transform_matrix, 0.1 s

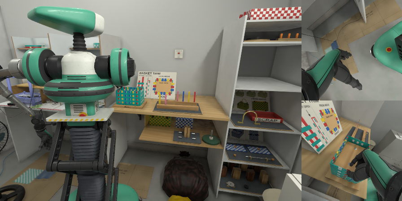R 619 -84 964, 34 -10 -94, -24 -97 2, 7, tips 15 31 124, 15 63 126, 6 44 74, -10 40 66, -22 39 60. L 146 365 639, -50 1 -87, -87 0 50, 96, tips 15 12 123, 21 -106 124, 4 -106 125, -13 -107 122, -28 -104 102. Base. Camera -808 -331 1281, 95 -3 -30, -3 -100 0
right matrix: 0.912 -0.236 0.336 0.619 -0.213 -0.971 -0.104 -0.084 0.351 0.023 -0.936 0.964; gripper: 0.007; thumb: 0.015 0.031 0.124; index: 0.015 0.063 0.126; middle: 0.006 0.044 0.074; ring: -0.010 0.040 0.066; little: -0.022 0.039 0.060
left matrix: -0.010 -0.865 -0.501 0.146 -1.000 0.003 0.015 0.365 -0.011 0.502 -0.865 0.639; gripper: 0.096; thumb: 0.015 0.012 0.123; index: 0.021 -0.106 0.124; middle: 0.004 -0.106 0.125; ring: -0.013 -0.107 0.122; little: -0.028 -0.104 0.102
base: 0.000 0.000 0.000

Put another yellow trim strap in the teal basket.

right matrix: 0.925 -0.125 0.359 0.611 -0.112 -0.992 -0.057 -0.108 0.364 0.012 -0.931 0.985; index: 0.015 0.062 0.126; middle: 0.006 0.043 0.074; little: -0.021 0.039 0.059
left matrix: -0.010 -0.865 -0.501 0.146 -1.000 0.002 0.015 0.365 -0.012 0.501 -0.865 0.639
